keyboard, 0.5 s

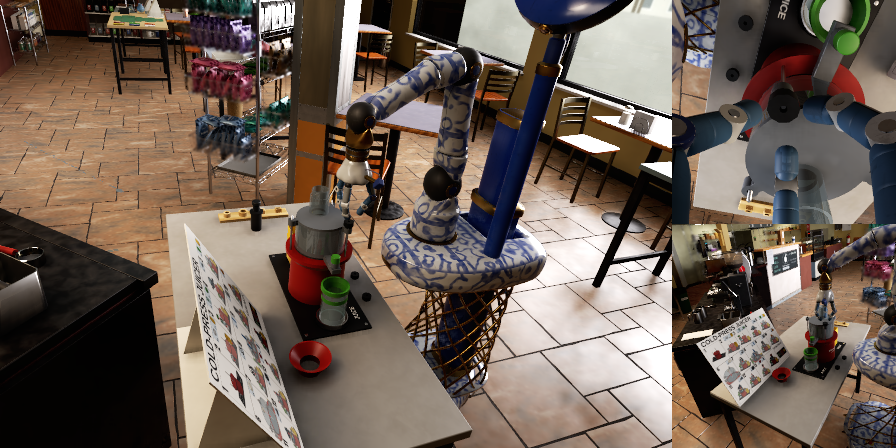R 89 571 1080, 0 100 0, -99 0 -14, 34, tips 0 -26 146, 23 10 147, -20 14 146. Base. Camera 878, 4 50 87, 100 -9 0

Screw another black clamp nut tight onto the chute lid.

> r2 z3 index 0 2 0 B -4 2 0.0
